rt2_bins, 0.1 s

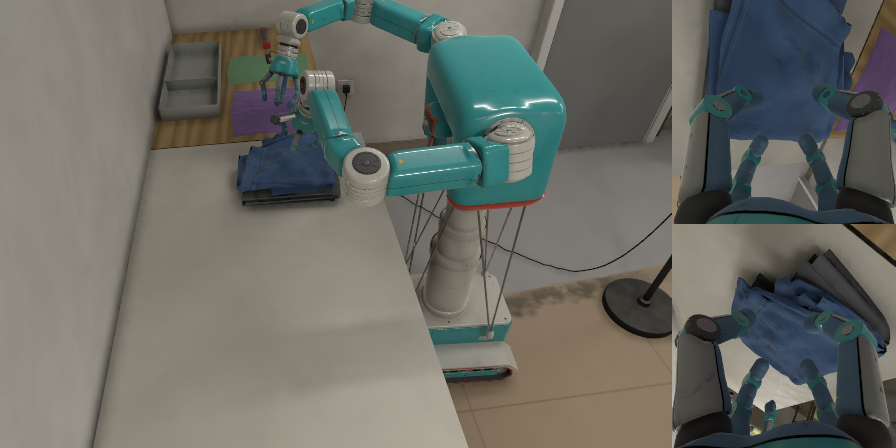R 556 -216 182, 24 38 -89, -96 21 -17, 60, tips 0 -41 123, 32 0 124, 0 32 124, -31 0 123. L 498 -18 177, 24 -34 -91, 88 -32 35, 60, tips 0 42 124, 34 0 124, 0 -32 124, -30 0 123. Base. Camera 477 1123 946, -5 -72 -69, -100 7 0

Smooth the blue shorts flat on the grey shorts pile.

0 127 129 127 131 132 123 166 128 130 128 128 128 128 128 128 128 130 128 128 126 124 126 126 129 121 165 128 125 128 128 128 128 128 128 128 129 128 128 128 128 128
